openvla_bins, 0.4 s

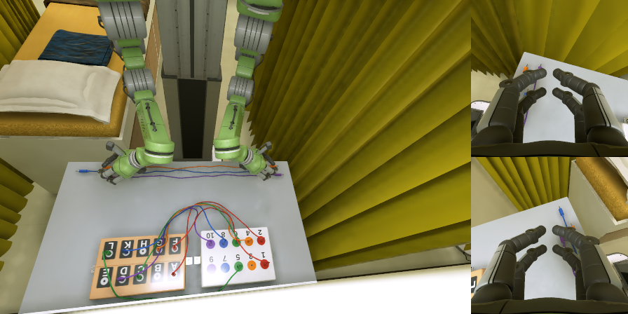R -434 48 759, -85 26 46, 12 -75 65, 9, tips 18 -13 147, 18 12 147, -18 12 146, -18 -13 147. L 134 45 862, 63 30 71, 30 76 -58, 9, tips 18 12 147, 18 -12 147, -18 -13 147, -18 13 147. Base. Camera 851, 16 -52 -84

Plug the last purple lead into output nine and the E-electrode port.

115 124 164 157 88 124 17 128 128 128 128 128 128 128 128 128 128 128 128 152 126 174 153 171 143 17 128 128 128 128 128 128 128 128 128 128 128 128 128 128 128
